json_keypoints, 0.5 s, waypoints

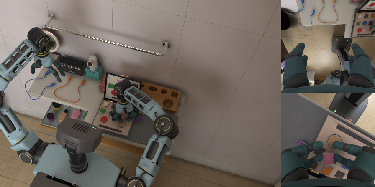R 441 -49 36, -21 -13 -97, -51 86 -1, 18, tips 19 -18 107, 19 17 107, -19 20 109, -19 -20 109. L 393 309 321, 0 0 -100, 0 -100 0, 112, tips 19 66 131, 19 -66 131, -19 -66 131, -19 66 131. Base. Camera -403 -338 1525, 57 15 -81, 32 -94 6
{"right": {"points": [466.5, -33.6, 152.4, 450.8, -65.8, 36.3, 431.3, -32.9, 36.1], "thumb": [18.6, -17.7, 107.3], "index": [18.6, 16.8, 106.9], "middle": [-18.6, 19.8, 108.7], "ring": [-18.6, -20.1, 108.7]}, "left": {"points": [393.2, 309.1, 441.1, 393.0, 243.3, 321.1, 392.9, 375.0, 321.1], "thumb": [18.6, 66.1, 131.0], "index": [18.6, -66.1, 131.0], "middle": [-18.6, -66.1, 131.0], "ring": [-18.6, 66.1, 131.0]}, "base": [0.0, 0.0, 0.000]}

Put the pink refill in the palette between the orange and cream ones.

{"right": {"points": [506.7, 36.3, 143.0, 484.6, 15.8, 25.2, 483.0, 54.1, 25.1], "thumb": [18.6, -17.5, 107.2], "index": [18.6, 15.8, 106.3], "middle": [-18.6, 15.5, 106.8], "ring": [-18.6, -15.4, 106.9]}, "left": {"points": [393.0, 310.0, 440.9, 392.8, 244.0, 321.0, 392.7, 375.7, 320.9]}, "base": [0.1, 0.0, 0.000]}
